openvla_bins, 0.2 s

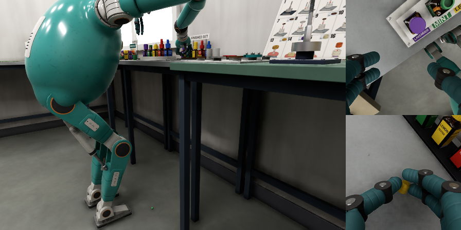R 72 -380 1278, 13 34 93, 94 -34 0, 3, tips 0 -10 145, 12 7 145, -12 13 147. L -217 -533 1314, 2 96 27, -7 27 -96, 60, tips 0 40 146, 12 -37 147, -12 -38 147. Base. Camera 883, -2 -96 -28

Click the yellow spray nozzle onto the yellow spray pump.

127 129 127 154 129 125 0 128 128 128 128 128 128 128 128 128 128 128 128 128 128 128 122 128 128 128 128 128 128 128 128 128 128 128 128
